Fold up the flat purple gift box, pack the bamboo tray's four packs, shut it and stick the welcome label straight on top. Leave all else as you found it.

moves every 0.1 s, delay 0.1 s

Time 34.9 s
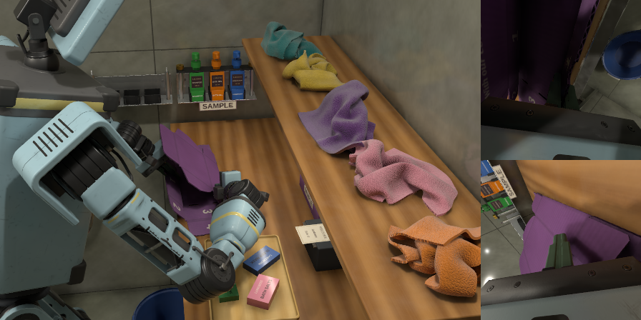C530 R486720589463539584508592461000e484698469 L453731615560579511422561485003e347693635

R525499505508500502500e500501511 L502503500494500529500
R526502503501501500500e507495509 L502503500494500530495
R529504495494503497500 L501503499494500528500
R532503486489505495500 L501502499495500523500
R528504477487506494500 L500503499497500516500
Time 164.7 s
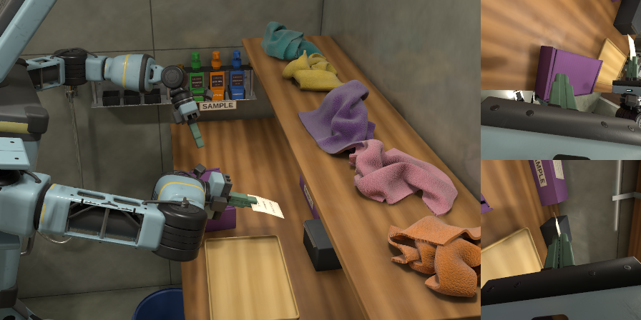C530 R509701542593531521530405507000e472659459 L473700610536581454519446418000e377648639

R462503531500499498500
R463503532500499498500
R464504533e484510538
R465506533500499499500e482508538
R465507534500498498500e479509537
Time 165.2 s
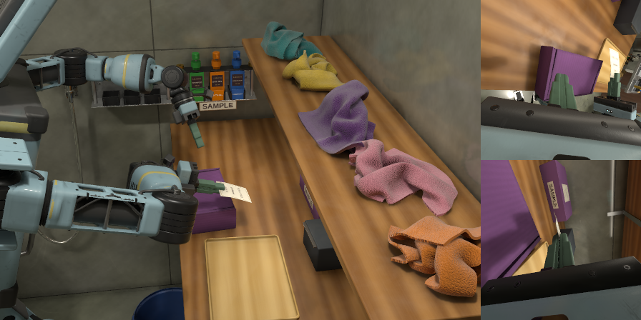C530 R488702559593528523527404507000e466665479 L473700610536581454519446418000e377648639

R466508533e477511536
R470506529501499499500e477509531
R475507525501499499500e479508525 L501500497
R485511514500499498500 L506503484
R493517503500500498500 L512509470
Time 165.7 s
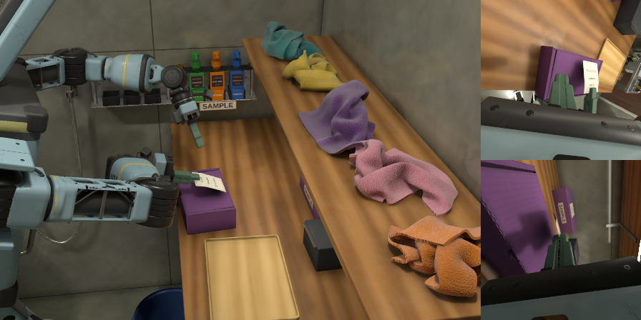C530 R472705576594524525524403506000e454669497 L473700609536581454519446418000e377648638

R497516498501500498500 L515510464
R496513499501500498500 L516509463500499500500e519502488
R496510499 L514512464e519502487
R498507499 L513515467
R500504499 L510520472
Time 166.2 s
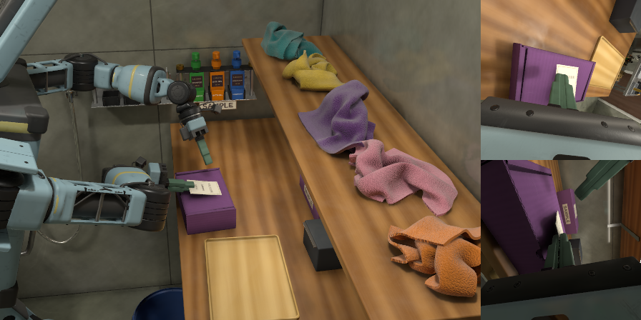C530 R469713577595521525520402505000e450675499 L480705591536581454520446418000e386650632

L508523477
L504521485
L502516491
L501509496
hold
